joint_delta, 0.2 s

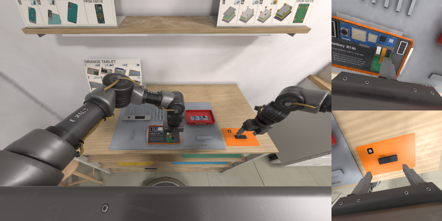R joints 98 66 -124 109 -64 -5 -50, 414 -472 80, 0 0 -100, 1 -100 0, 86. L joints 80 -8 -110 83 -70 -8 5, 436 -43 25, 0 0 -100, 5 -100 0, 0. Torso joints 779. Base. Head 0 52. Camera 125 0 668, 61 0 -79, 0 -100 0

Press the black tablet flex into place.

R500499500499500500500500 L499500498498502500493500 B500500500
